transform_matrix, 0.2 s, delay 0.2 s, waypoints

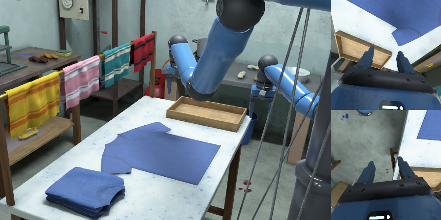R 482 -106 163, 7 -4 -100, 34 94 -2, 64. L 662 203 214, 21 -11 -97, 34 94 -3, 64. Base. Camera -790 598 759, 90 -21 -39, -21 -98 5
right matrix: -0.937 0.343 0.068 0.482 0.341 0.939 -0.042 -0.106 -0.079 -0.016 -0.997 0.163; gripper: 0.064
left matrix: -0.917 0.339 0.212 0.662 0.322 0.940 -0.111 0.203 -0.237 -0.034 -0.971 0.214; gripper: 0.064
base: 0.000 0.000 0.000

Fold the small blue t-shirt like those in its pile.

right matrix: -0.920 0.384 0.078 0.498 0.381 0.923 -0.049 -0.042 -0.091 -0.016 -0.996 0.182; gripper: 0.056
left matrix: -0.891 0.388 0.236 0.690 0.368 0.921 -0.127 0.224 -0.266 -0.027 -0.963 0.215; gripper: 0.057
base: 0.000 0.000 -0.001
